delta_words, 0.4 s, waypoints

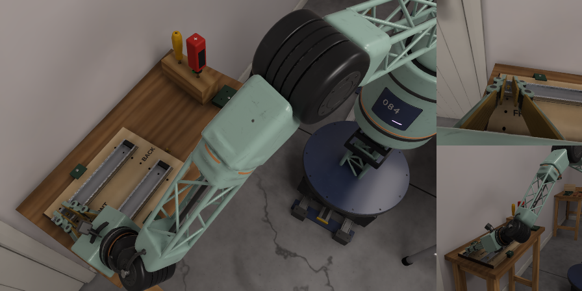R -391 858 290, -75 47 47, 53 0 85, 16. Base. Camera 907, 0 87 50, 100 0 0

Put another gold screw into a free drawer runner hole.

R right 6 up 11 near 2 tipright 1 close 1 B500500500
